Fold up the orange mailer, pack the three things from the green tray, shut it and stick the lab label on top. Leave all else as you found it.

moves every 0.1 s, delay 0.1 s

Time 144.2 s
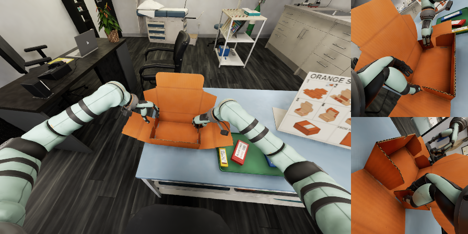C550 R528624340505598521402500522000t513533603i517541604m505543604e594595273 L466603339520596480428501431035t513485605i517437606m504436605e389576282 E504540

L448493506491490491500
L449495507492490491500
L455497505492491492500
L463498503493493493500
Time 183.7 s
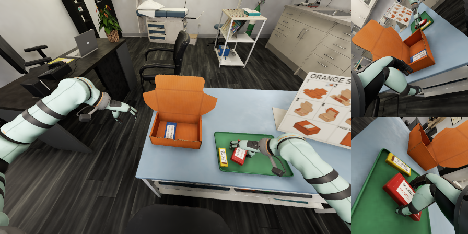C550 R573631308508599511418500557056t513506604i517576605m504572605e619597226 L446599332500600500405500468041t513488605i518434605m504433605e379571271 E504540

R501500499t500505500i500494500m500495500
Rt500499500i500493500m500495500
Rm500501500
Rm500501500
Ri500493501
hold
hold
Ri501496500
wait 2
Ri500495500
hold
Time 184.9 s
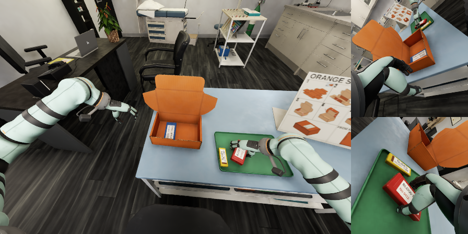C550 R573631308508599512418500557053t513506604i517574605m504570605e619597226 L446599332500600500405500468041t513488605i518434605m504433605e379571271 E504540

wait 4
Rt500501500i500499500
Rt500508500i500495500m500497499
Rt501516499i500490500m500495499
Rt501521498i500486500m500493499
Rt501518498i500486499m500492499
R501497499t500517497i500485499m500488498
R502491499
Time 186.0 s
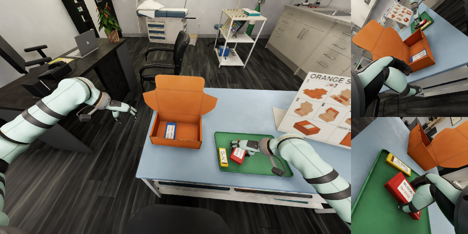C550 R573631308508599511418500557047t513512605i517571605m503571605e620596226 L446599332500600500405500468041t513488605i518434605m504433605e379571271 E504540

R501481499i500487499
R500472499t500519497i500489499e507488507
R499468499
R499466499
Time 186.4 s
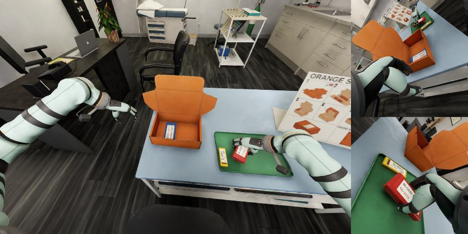C550 R573622308508599511418500557047t513510604i517569606m503569605e623591229 L446600332500600500405500468041t513488605i518434605m504433605e379571271 E504540

R500474499
R500487499
hold
hold
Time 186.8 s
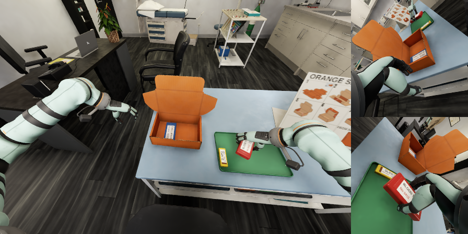C550 R573614308508599511418500557047t513510604i518569606m503569605e625586230 L446600332500600500405500468041t513488605i518434605m504433605e379571271 E504540

R489497503500497500500
R476495508500495500500
R465493513500493500500e487508536
R457491516500491500500e482510544
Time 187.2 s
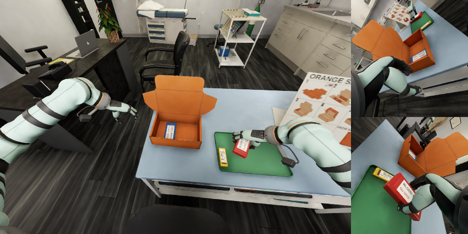C549 R566613311508599511415501552047t513510604i518569606m503569605e622588240 L446600332500600500405500468041t513488605i518434605m504433605e379572272 E504540

R453490517501490501500
R452490517501489501500
R453490516500489500500
R453490516500490500500e467502542
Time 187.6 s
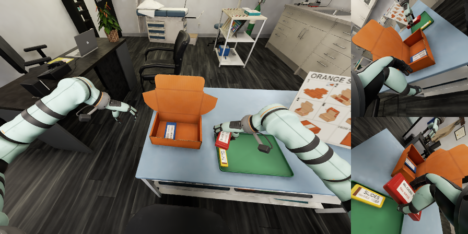C550 R546609318506599513407501538047t513510605i518569606m503569605e612589260 L446599332500600500405500468041t513488605i518434605m504433605e379571271 E504540

R452490517501490501500
R452491517501490501500
R453491517500490501500
R455492516500490501500
